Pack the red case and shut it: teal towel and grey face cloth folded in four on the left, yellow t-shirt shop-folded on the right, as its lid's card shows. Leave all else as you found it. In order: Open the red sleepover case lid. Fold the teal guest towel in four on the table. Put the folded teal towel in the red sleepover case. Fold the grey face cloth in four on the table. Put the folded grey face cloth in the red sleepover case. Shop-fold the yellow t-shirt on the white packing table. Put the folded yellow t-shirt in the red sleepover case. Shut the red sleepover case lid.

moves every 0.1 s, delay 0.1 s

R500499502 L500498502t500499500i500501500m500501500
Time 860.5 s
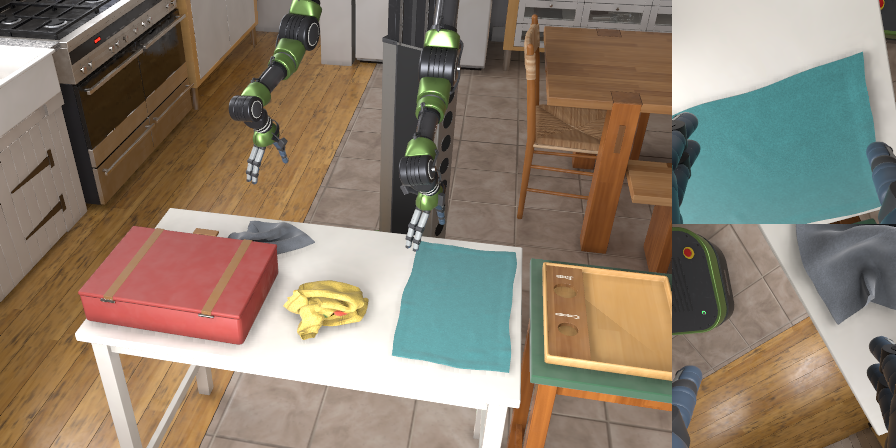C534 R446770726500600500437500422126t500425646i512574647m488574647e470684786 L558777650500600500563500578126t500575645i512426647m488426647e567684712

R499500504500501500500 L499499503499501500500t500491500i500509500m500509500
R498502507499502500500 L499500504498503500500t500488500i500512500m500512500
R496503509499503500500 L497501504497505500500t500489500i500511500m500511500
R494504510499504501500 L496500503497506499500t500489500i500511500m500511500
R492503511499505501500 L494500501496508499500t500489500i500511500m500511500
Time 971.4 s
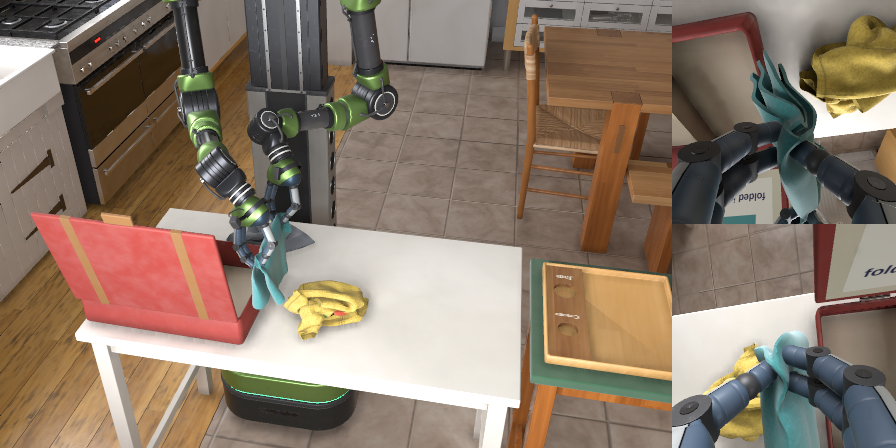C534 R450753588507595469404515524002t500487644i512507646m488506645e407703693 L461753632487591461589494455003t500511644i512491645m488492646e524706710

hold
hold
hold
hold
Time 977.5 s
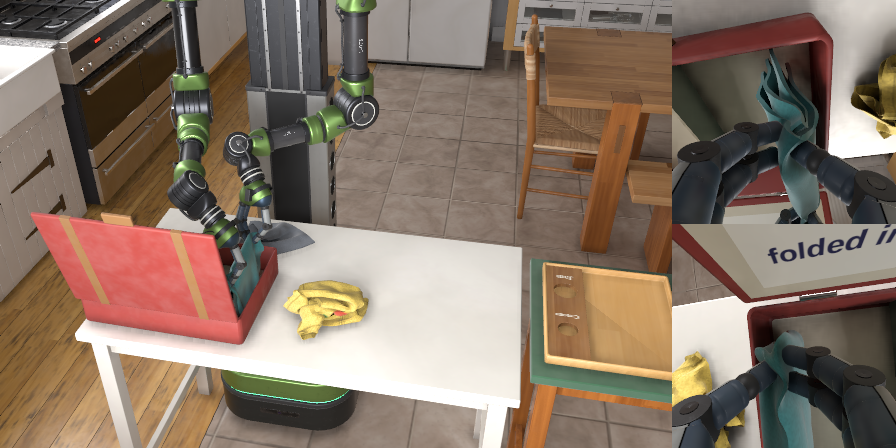C534 R432771592506595468404514524002t500487644i512507646m488506645e402705698 L443771637486591462589494454003t500511644i512491645m488492646e513708702

R519502497 L519503497
R515503498 L516502498
R511502498 L512502499
R507501499
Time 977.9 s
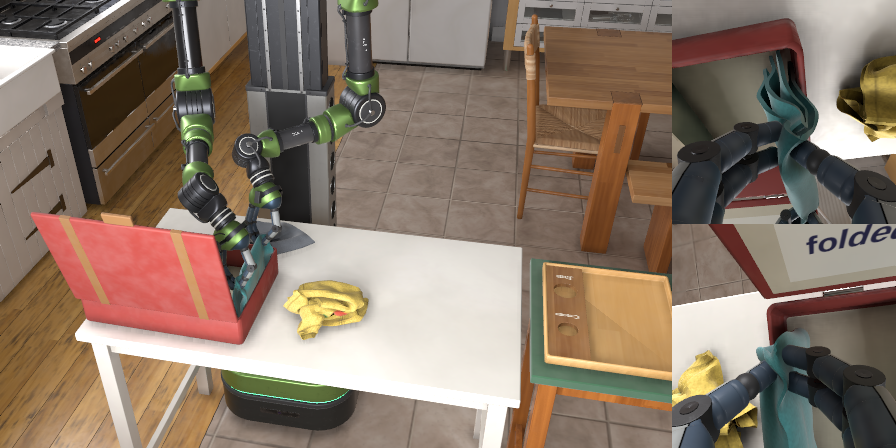C534 R437772591506595469404514524002t500487644i512507646m488506645e403704697 L448772636487592462588494454003t500511644i512491645m488492646e516707703

hold
L502500501
hold
hold
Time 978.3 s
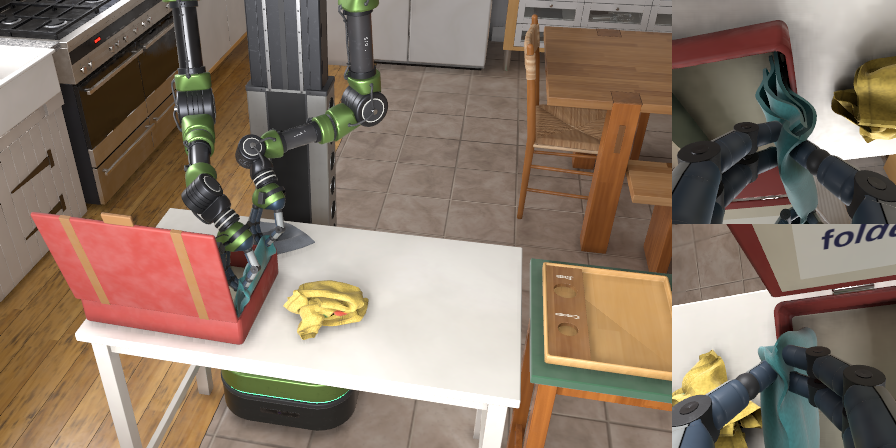C534 R439772591506595468404514524002t500487644i512507646m488506645e404704696 L450772635487591462589494454003t500511644i512491645m488492646e517707704

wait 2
R500502501 L499501501
R499504501500501500500 L498504502499500501500
R497507501 L497507502
R495509502 L495509503
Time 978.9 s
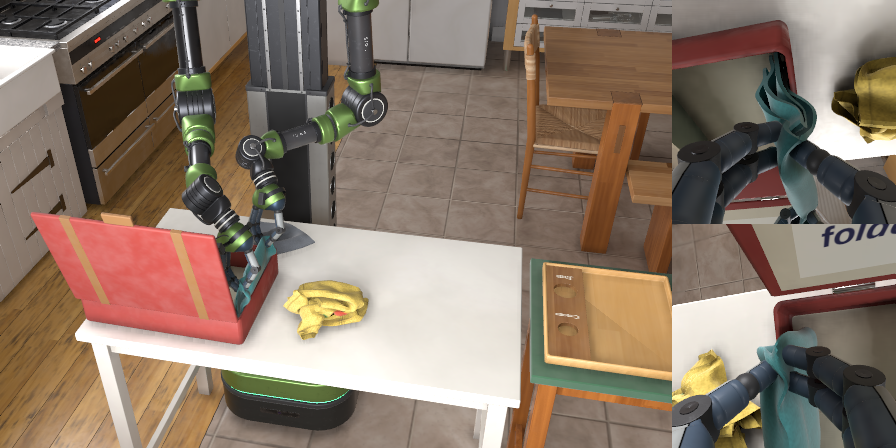C534 R439773591506595469404514525002t500487644i512507646m488506645e404704696 L449773636486591461589494454003t500511644i512491645m488492646e517707704

R491511502 L492511503
R488512504 L488511504
R484511504 L484511505
R482509505 L481509505
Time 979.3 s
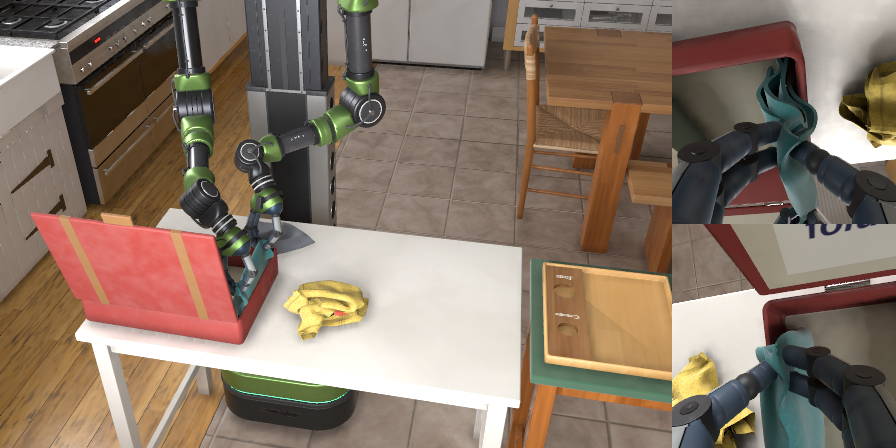C534 R436777591506595469404514525002t500487644i512507646m488506645e403704696 L446777636486591461589494454003t500511644i512491645m488492646e514707702

R480509505 L480508506
R480509506 L480508506
R480509505 L481508506
R481510505 L481509506500499501500
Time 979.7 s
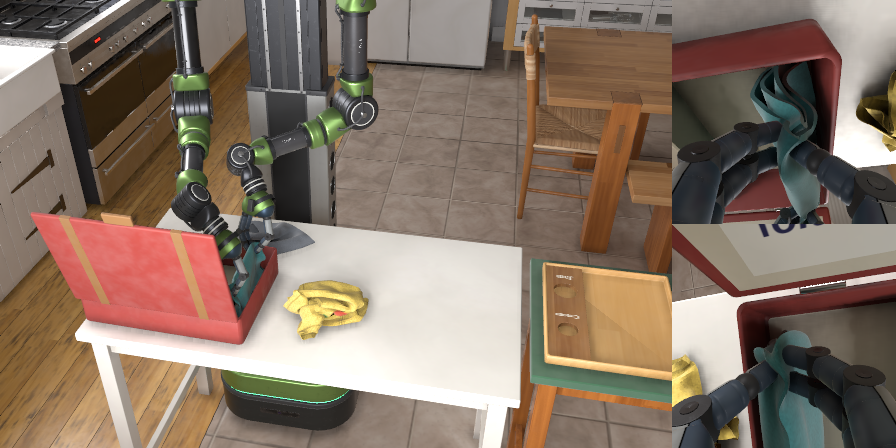C534 R430779593506595468404515525002t500487644i512507646m488506645e402705697 L441779637486591461589494454003t500511644i512491645m488492646e511708700

R481510505 L481510506501499502500
R481511505 L482511505501498503500
R482511505 L482511505501498504500
R482511505 L482511505
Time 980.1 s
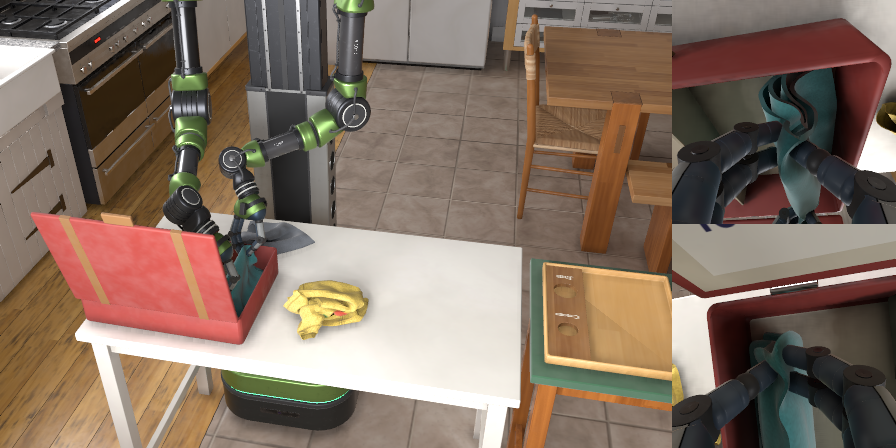C534 R424783594506595469404515525002t500487644i512507646m488506645e400705698 L435783639485591461589496455003t500511644i512491645m488492646e506708698

R482511505 L482511505500498503500
R482511505 L482511506
R482511505 L482511505
R482511505 L482511506
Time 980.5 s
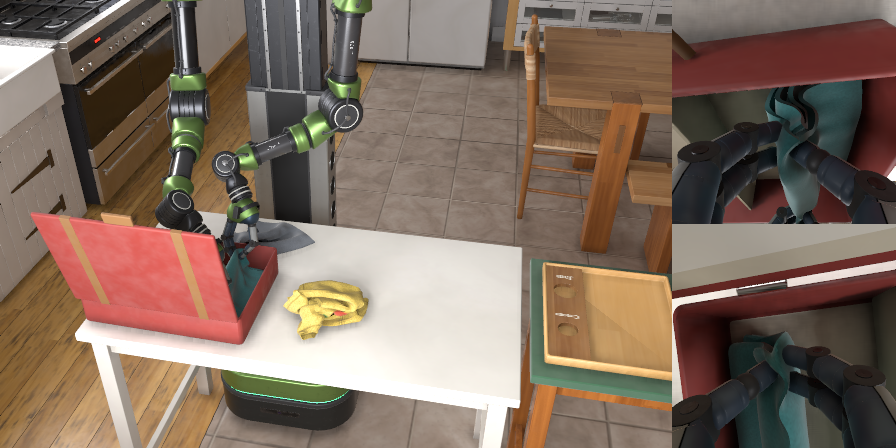C534 R419786595506595468404515525002t500487644i512507646m488506645e399705698 L430786640483591461590499457003t500511644i512491645m488492646e501707697

R481511504 L482511505
R482512505 L482511505
R482512504 L482511505
R483512505 L483511505
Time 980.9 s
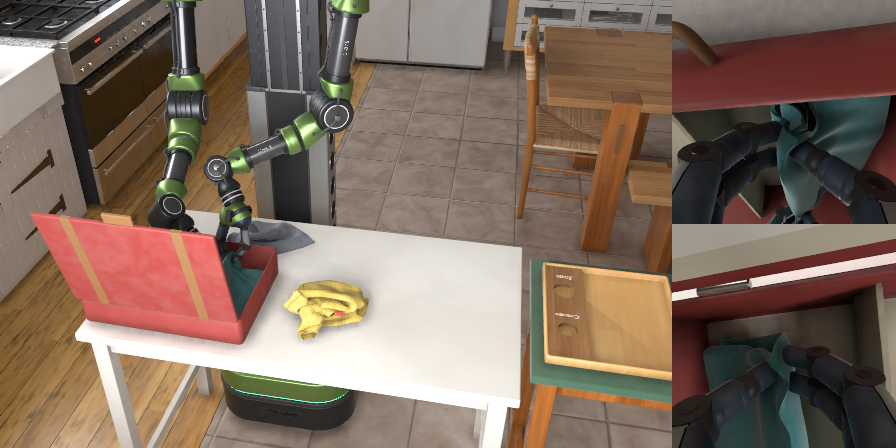C534 R413790596506595468404515525002t500487644i512507646m488506645e398705698 L424790641483591461590499457003t500511644i512491645m488492646e494707695

R485511504 L485511505
R487510504500500500500 L488510504
R491508503 L491508504
R493506502 L493506503
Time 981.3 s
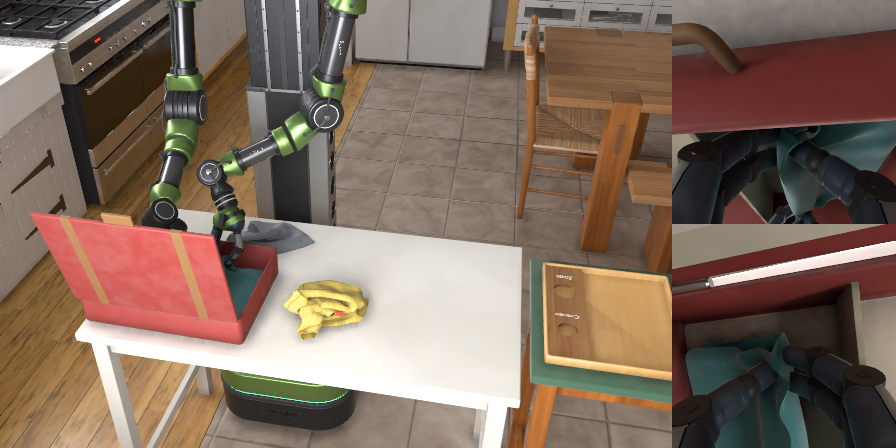C534 R408793598506595469404515525002t500487644i512507646m488506645e397704697 L419794642483591461590498457003t500511644i512491645m488492646e488706693

hold
hold
hold
hold
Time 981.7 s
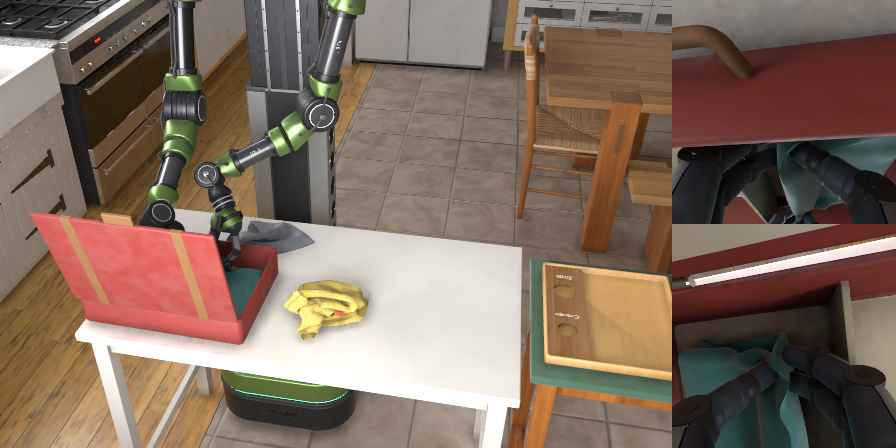C534 R407795598506595469404515525002t500487644i512507646m488506645e396704696 L418795643483591461590499457003t500511644i512491645m488492646e485705693

R500499501 L500498501m500522489
R500497501t500519490i500487493m500488494 L500497501501500500500t500482491i500513494m500514493
R500496501t500502498i500504499m500504499 L500495501t500499498i500497499m500497498
R500494501t500490501i500516501m500516501 L501494501t500512501i500486501m500486500
R500494501t500487502i500517501m500517502 L501493501t500514502i500485501m500485501
R499493501t500488502i500515501m500517502 L500493501t500514502i500486501m500486501
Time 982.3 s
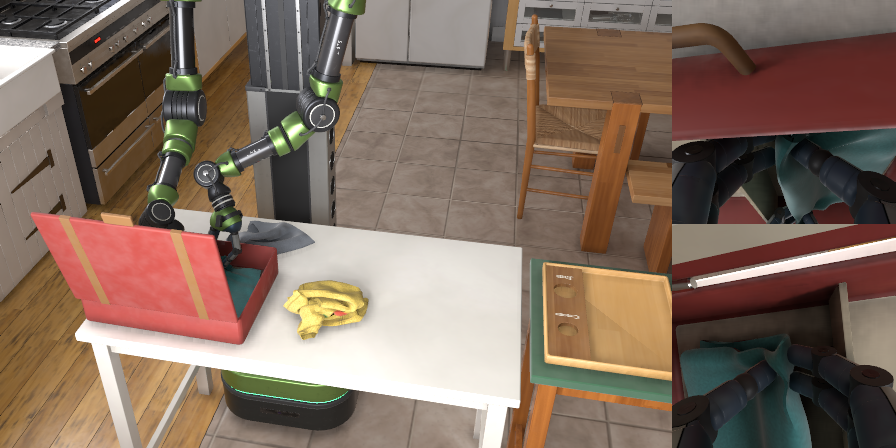C534 R407794598506595469404515525015t500482644i512516646m488512645e396704697 L418794643483591462590499457017t500518644i512483646m488483646e486705693

R499494502t500494500i500511500m500515501 L500494501t500506501i500495501m500494501
R498494502t500499500i500508500m500513501 L499494501t500501500m500499500
R498495502t500501500 L499494501
R499496502 L500495501i500501500
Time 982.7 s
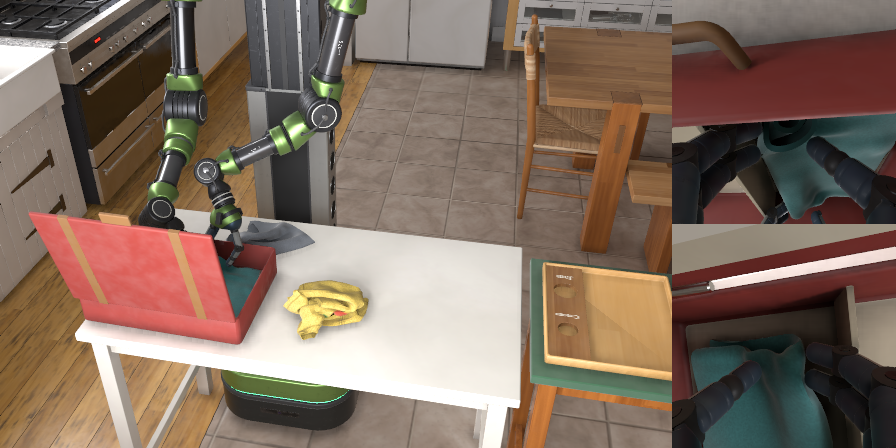C534 R407792598506595468404515525035t500474645i512527646m488524646e396705698 L418792643483591462590499457034t500526645i512475647m488475647e487705693

R499497502t500501500i500498500 Lt500499500m500501500
Ri500496500
Ri500496500
Ri500497500 L500499501
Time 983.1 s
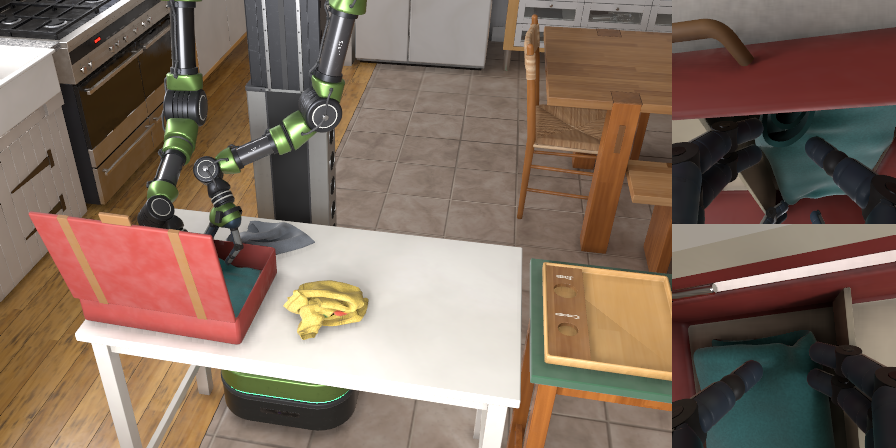C534 R407791598506595468404515525034t500475646i512527646m488525646e396705698 L418791643483591462590499457033t500525645i512475647m488476647e487705693

Rm500506501
hold
Rm500505501
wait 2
R501496502t500499500i500501500m500506501 L501496501t500504500i500497500m500496500
R502491502 L502491501
R505484502m500505501 L505484501
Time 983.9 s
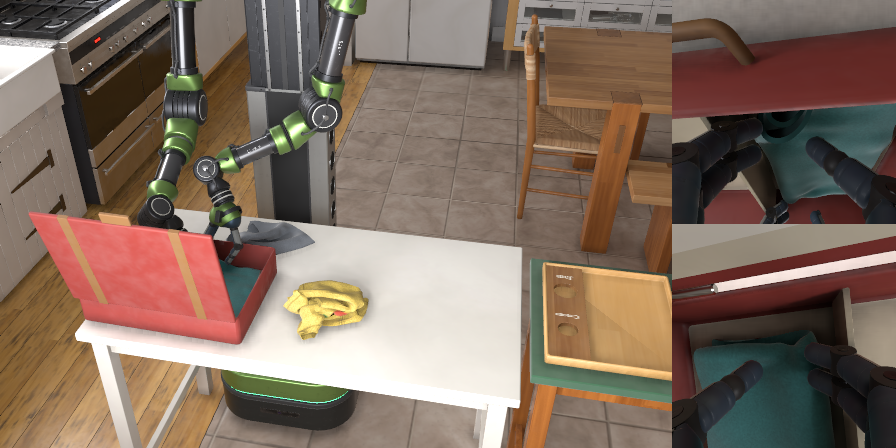C534 R407790598506595468404515525034t500474646i512524646m488527647e396705698 L418790643483591462590499457036t500527645i512474647m488474647e487705693

R508478502m500502500 L507478501
R510472503m500496499 L511471502
R511468504500499501500m500495499 L515467504501501500500
R511467505500499502500 L519465507503501500500
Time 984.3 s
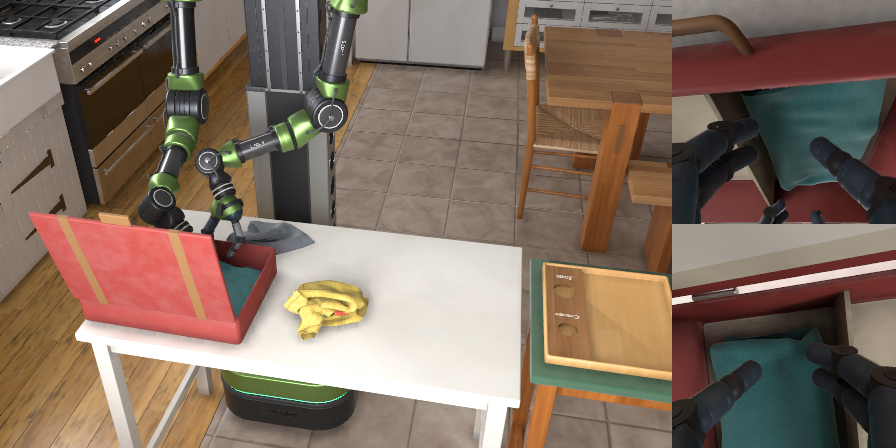C534 R409783598506595469404515525035t500474646i512525646m488527647e397706702 L420783643483591463590499457040t500529645i512472647m488472647e493707695

R511467506501500503500 L522466511504501501500
R510469507501500504500 L524468514506501501500
R510471508501500504500 L526472516507501502500
R509476510501500504500 L529478517508500502500
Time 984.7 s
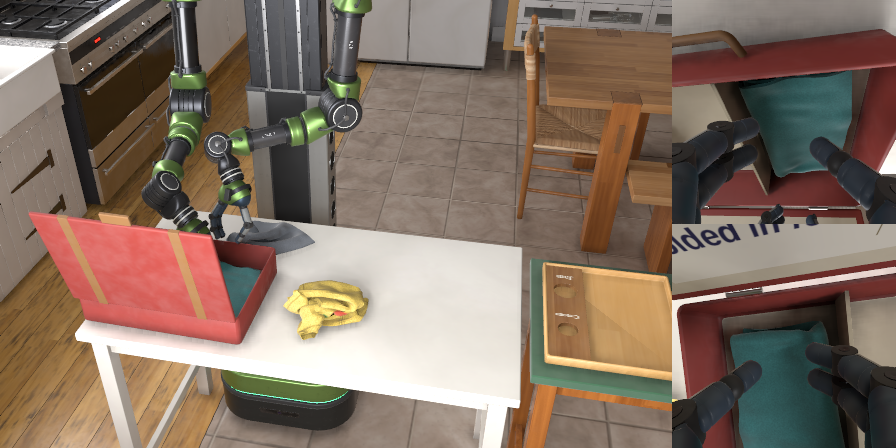C534 R412774600504595469404512525035t500474646i512525646m488526647e398706706 L426774646482593467590502456040t500529645i512472647m488472647e500707697

R509482513501500504500 L533485518508500502500
R509486516500500504500 L535492519508501502500
R509490520499500505500 L537496519508501501500
R509493523498500504500 L538499519508501501500
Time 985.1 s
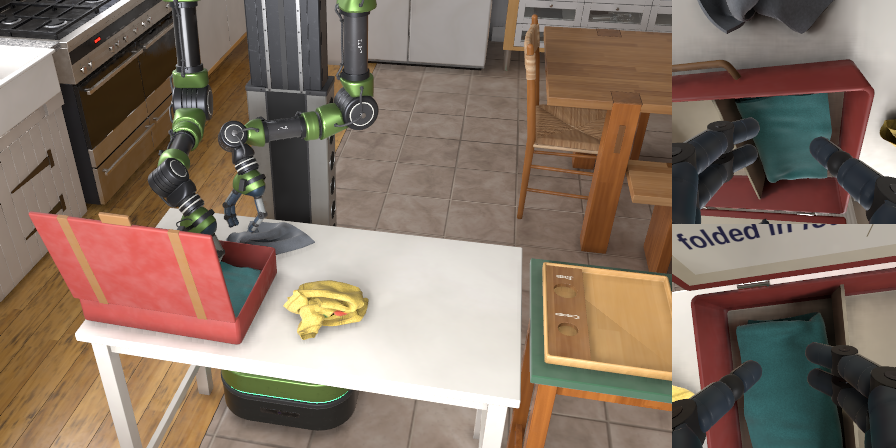C534 R414769603499595470403507525034t500474646i512525646m488526647e399707710 L435769651479595475589508456040t500529645i512472647m488472647e511708700

R509495525497500504500 L538500518508501501500
R508496526497500504500 L538501518508501501500
R508497527497500504500 L538501517507502501500
R507497526497500503500 L535502516507501501500
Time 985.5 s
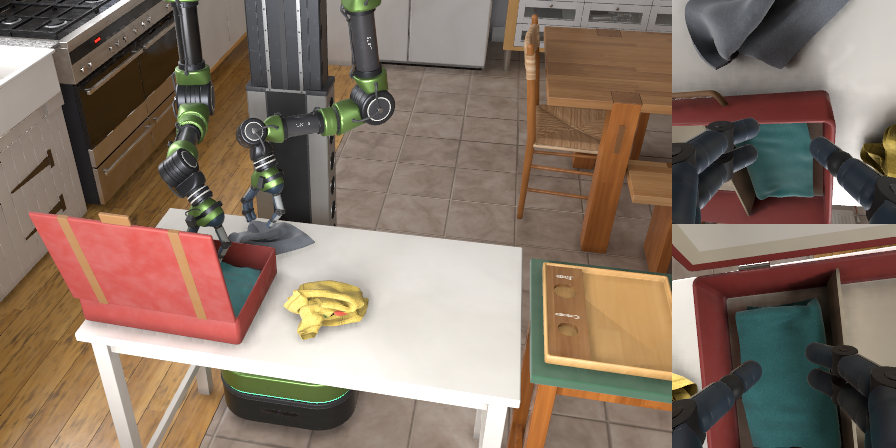C534 R417767611495594467403504525034t500474646i512525646m488526647e399708718 L447769657478596483589513456040t500529645i512472647m488472647e522706705

R506498523497500503500 L531502514506501501500
R505498519497500502500 L525502512505501501500
R503499515 L519501509
R502500510
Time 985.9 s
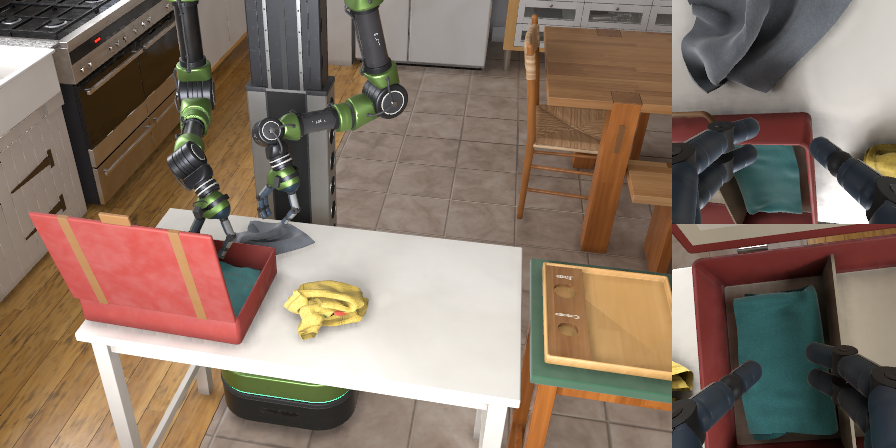C534 R418767617492593464403501525034t500474646i512525646m488526647e399708726 L456770661477597490588516455040t500529645i512472647m488472647e531704709

R501500505499500500500 L506500503501500500500
hold
hold
L500500501
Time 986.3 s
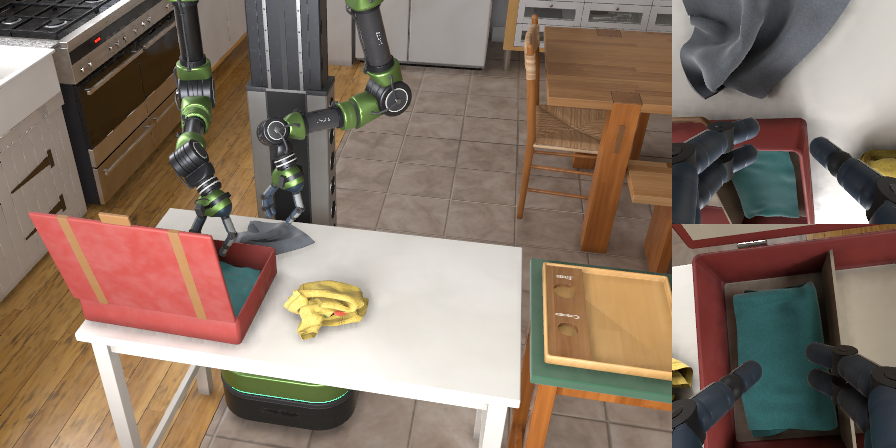C534 R419767619492593463403501525034t500474646i512525646m488526647e398707729 L458770662477597491588517455040t500529645i512472647m488472647e534703711

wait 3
B497502500
B489507499
B477515498
B466522497
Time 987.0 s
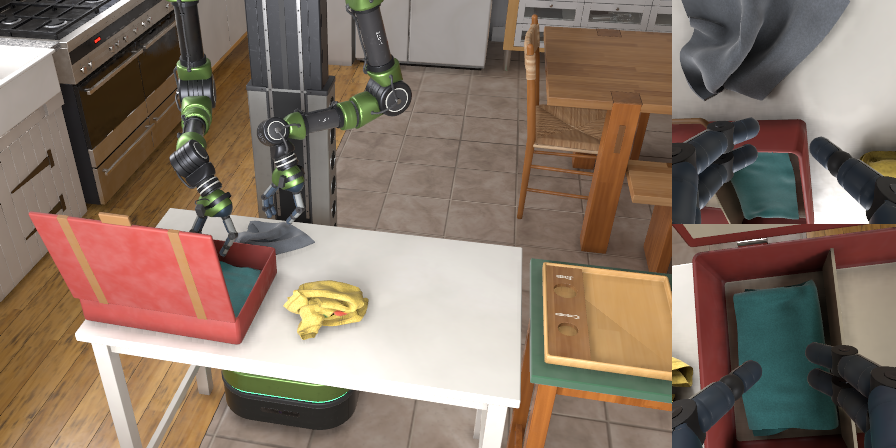C534 R419767619492593464403502525034t500474646i512525646m488526647e400707730 L459770663477597491588517455040t500529645i512472647m488472647e535703712

B456528496
B449532496
B445535496
B446535496
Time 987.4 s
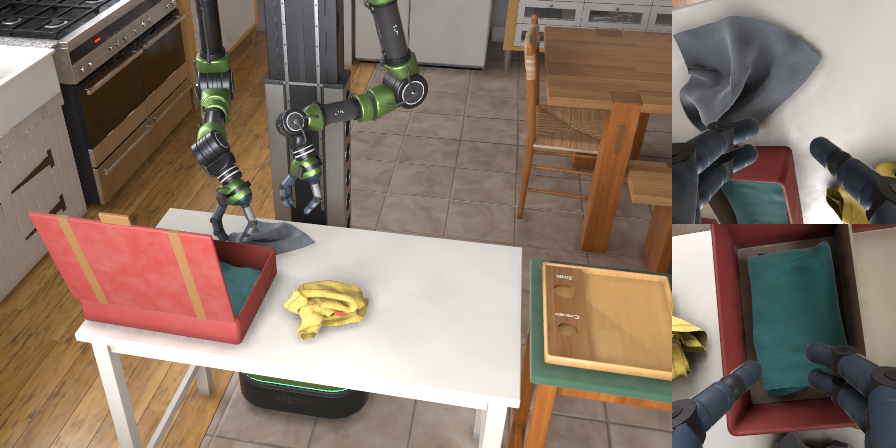C534 R433767635492593464403502526034t500474646i512525646m488526647e413707746 L473770678477597491587517454040t500529645i512472647m488472647e549703726

B449533495
B455529496
R498501499 B463524497
B474517498
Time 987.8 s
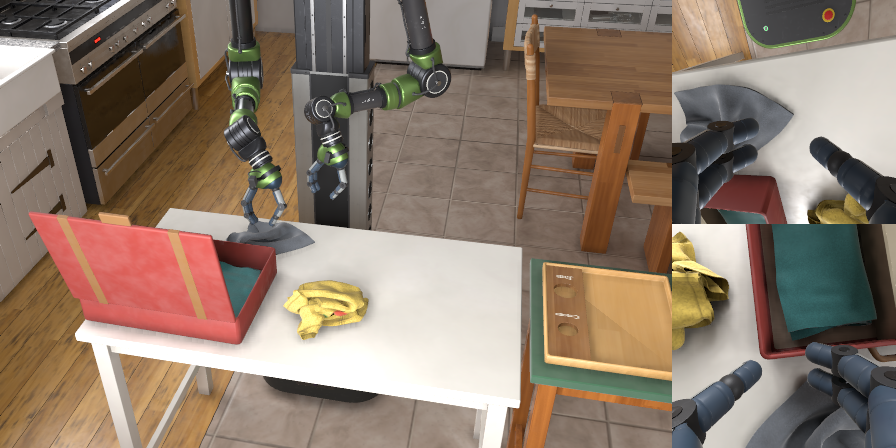C534 R449766653491593463404501527034t500474646i512525646m488526647e431707763 L490770696476597491587517453040t500529645i512472647m488472647e566703742

B486509499
hold
hold
hold
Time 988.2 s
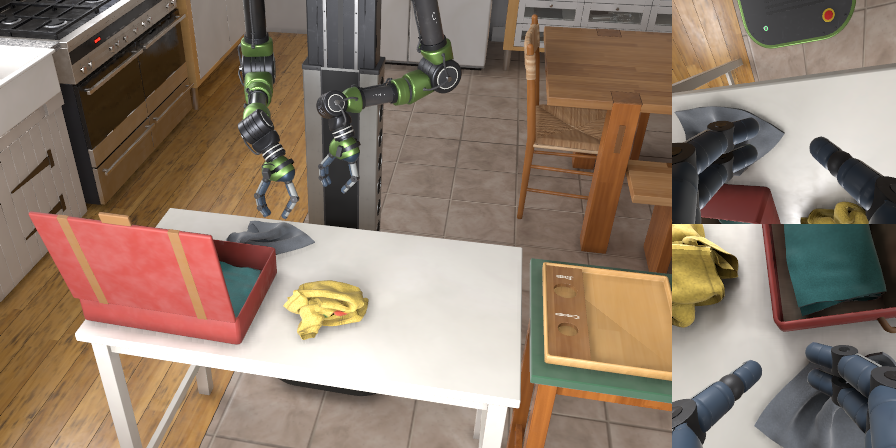C534 R455766660491593463404501527034t500474646i512525646m488526647e437707770 L496770702476597491587517453040t500529645i512472647m488472647e572703748

hold
hold
hold
hold
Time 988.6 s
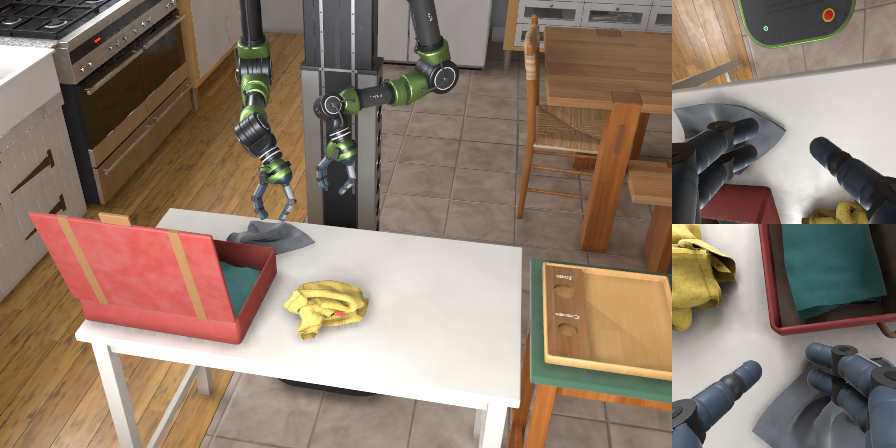C534 R454767659491593464404502527034t500474646i512525646m488526647e437707770 L495770701477597492587517453040t500529645i512472647m488472647e572703748

hold
hold
hold
hold
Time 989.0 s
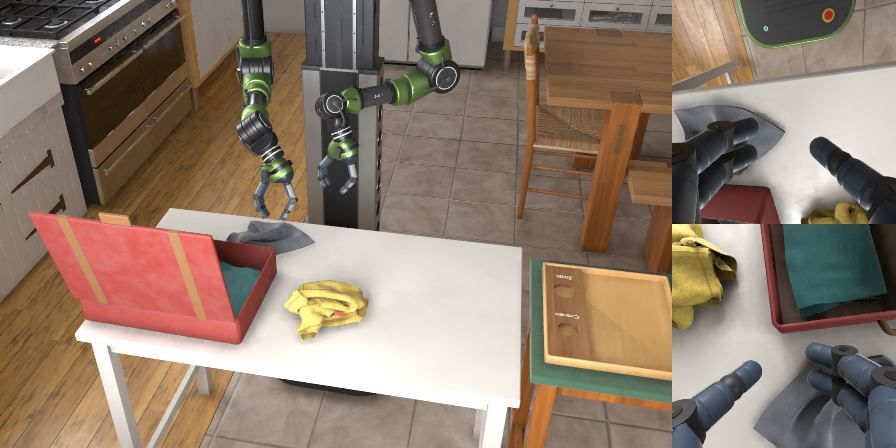C534 R455767659491593464404502527034t500474646i512525646m488526647e437707770 L495770701476597492587517453040t500529645i512472647m488472647e572703748

hold
R500499502t500499500i500501500m500501500 Lt500499500i500502500m500501500
R496500504501500500500 L500500500t500498499i500503499m500502499
R491501507502501499500 L499502499500501498500t500493498i500506498m500506498
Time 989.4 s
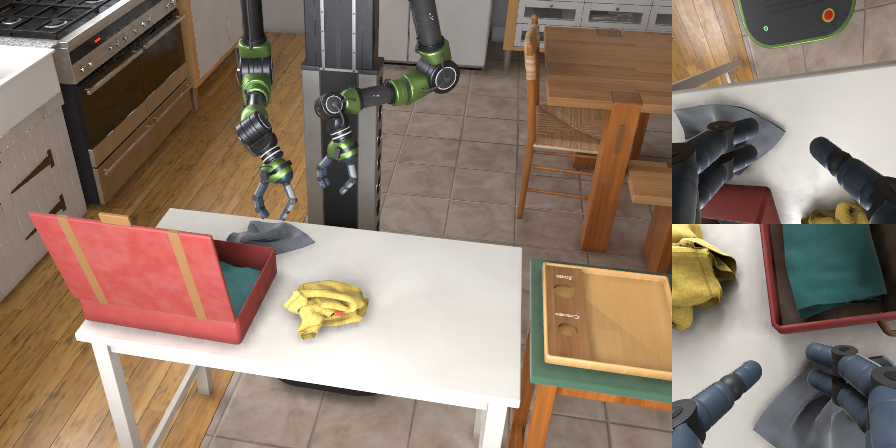C534 R455767659491593464404502527035t500474646i512525646m488526647e437707770 L495770701476597492587517453039t500529645i512473647m488472647e572703748

R484503511504501498500 L498504497499502497500t500497500i500503500m500502500
R477504516505502498500 L496505496499503496500t500494499i500505499m500504500
R471506522507503497500 L495507495499504495500t500503501i500497501m500498501
R468508527508504497500 L493508493500505494500
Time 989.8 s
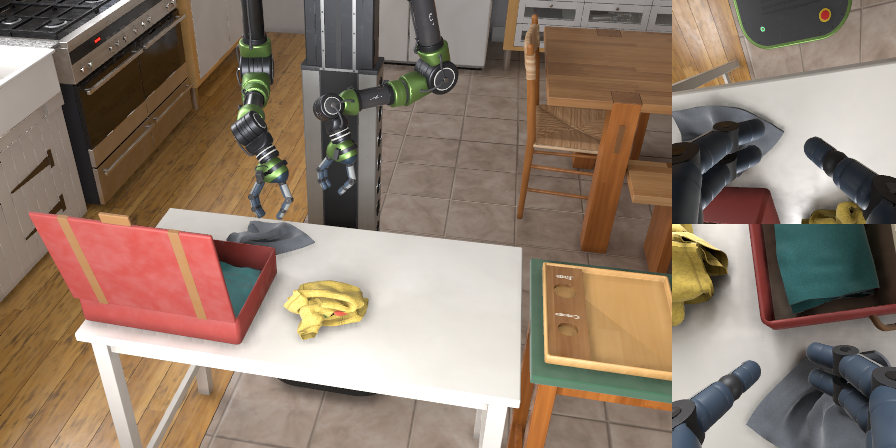C534 R451767661492594467404502528036t500473646i512526646m488526647e437707771 L495771700479597492586515452030t500524644i512477646m488476646e570704747

R467510530509505496500 L491511492500506493500
R469512533509506496500 L490512491500506493500
R473514536510508496500 L487514489500506493500
R478517538510508497500 L486516488500507493500
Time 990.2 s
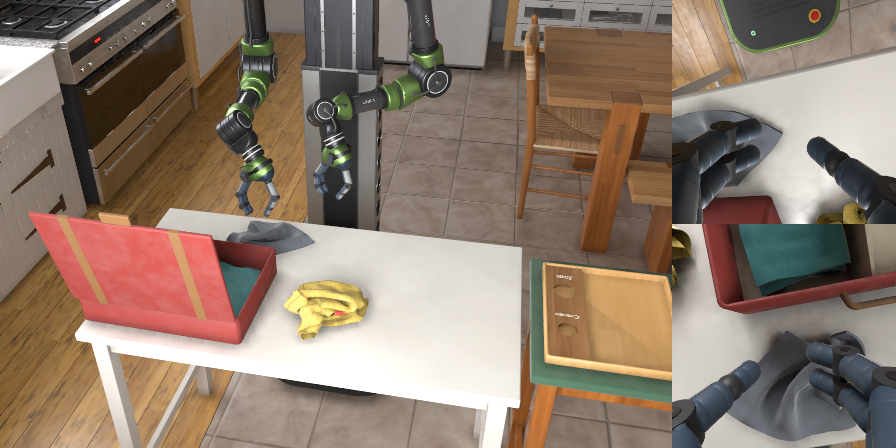C534 R441770670495597475406503533036t500473646i512526646m488526647e439707774 L493774698485599493584509447036t500527645i512474647m488474646e565705745

R484519541510509497500 L484517487501507493500
R488521542510510497500 L482518486501507494500
R492522542509511497500 L480518486502507494500
R495523542508511497500 L478518486502506495500
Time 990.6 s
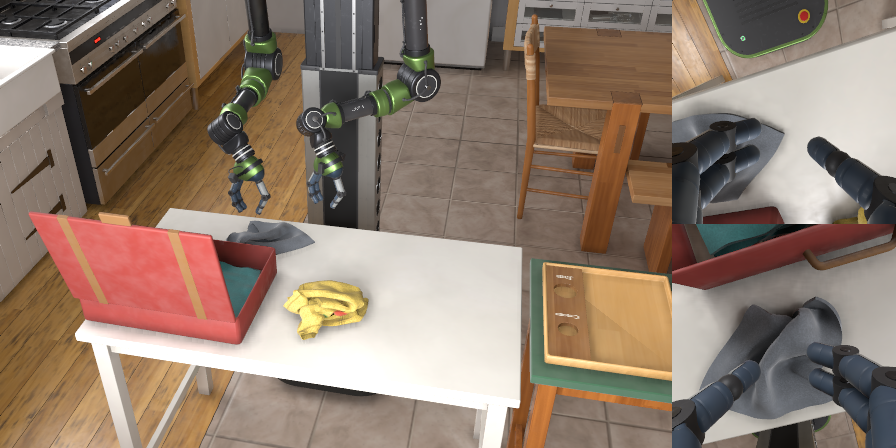C534 R435776682497599486409503541036t500473646i512526646m488526647e442706779 L488780694491599494581504441036t500527645i512474647m488474646e556707741

R498524542507511498500 L477518486502506495500
R500524542507511498500 L476518486502506496500
R502523539506511498500 L478517488502506496500
R503521535505510499500 L480515489502505497500
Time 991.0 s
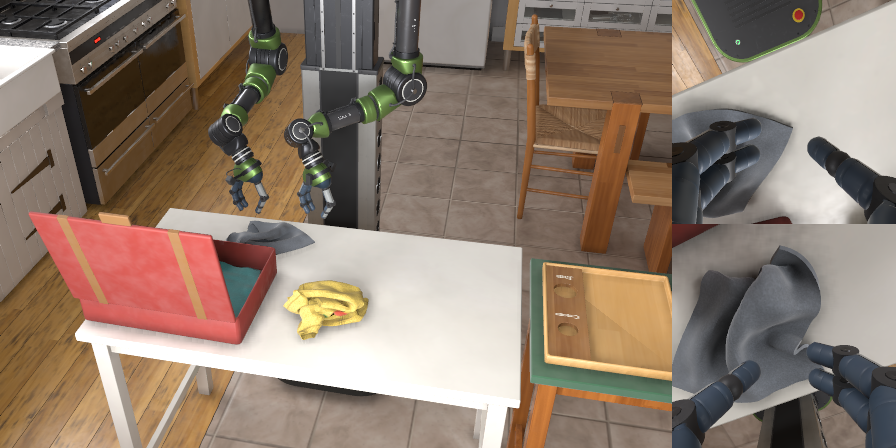C534 R434783694499600494415502552036t500473646i512526646m488526647e446704786 L481785689496600497577501436036t500527645i512474647m488474646e546708737

R504517528504508499500 L484512491502504498500
R504513522503506500500 L488509493
R503508513502504500500 L492505496501502499500
hold
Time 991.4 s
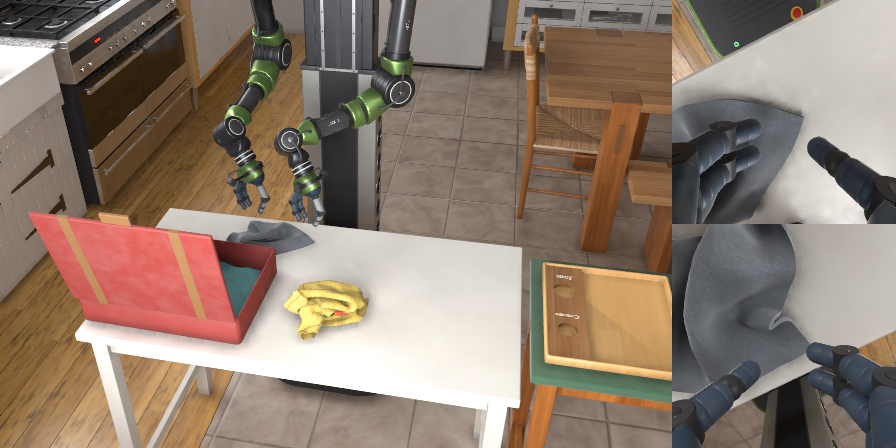C534 R435789704500600499420500560036t500473646i512526646m488526647e448702791 L476790686499600499574500432036t500527645i512474647m488474646e538707733

hold
hold
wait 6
R502503500500498500500 L500503501500498500500
R503507499500496500500 L500507501500497500500
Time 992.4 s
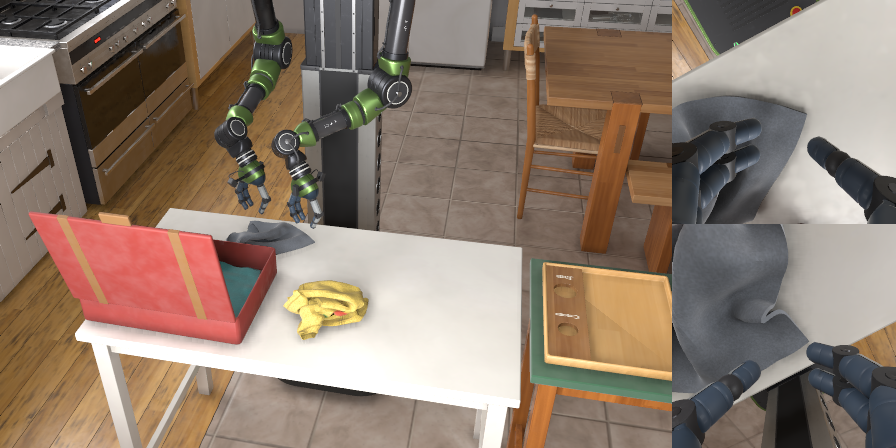C534 R435790706500600500421500561036t500473646i512526646m488526647e448702792 L475790686500600500573500432036t500527645i512474647m488474646e536707732

R504512498500493500500 L499512502500496500500
R504516497500491500500 L498516502500495500500
R504518497500489500500 L497518502500494500500
R504520496500488500500 L497520502500494500500
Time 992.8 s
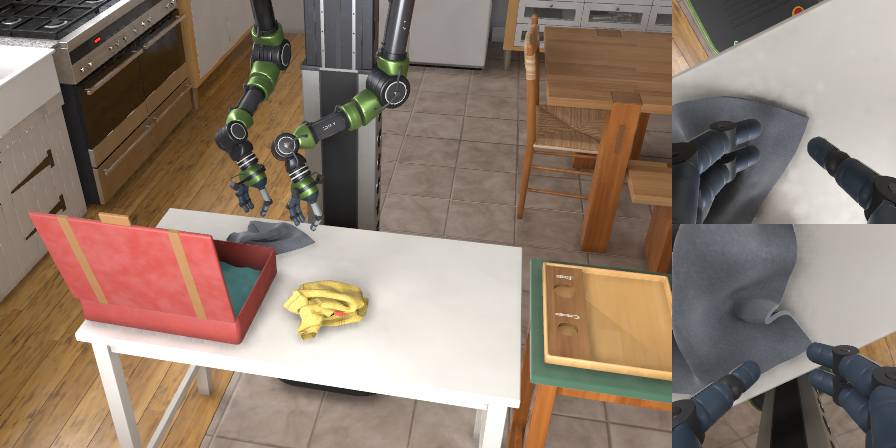C534 R436794705500600500417500556036t500473646i512526646m488526647e447703789 L474794686500600500576500435036t500527645i512474647m488474646e533707731

R504520497500488499500 L497521503500493500500
R505520497500488499500 L497520503500493501500
R504517497500490499500 L498517503500494501500
R504514498500492500500 L499514502500495501500
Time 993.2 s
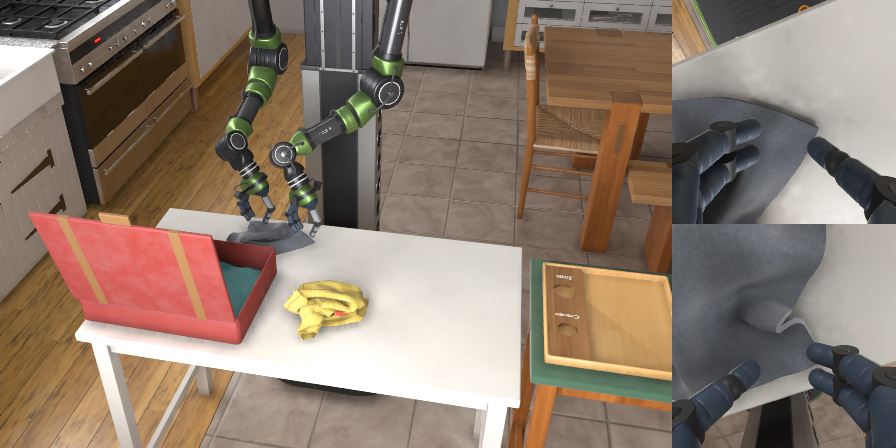C534 R437800704500600500411500545036t500473646i512526646m488526647e445705784 L473800687500600500580500440036t500527645i512474647m488474646e529706729

R502509498500495500500
R502505500
hold
hold
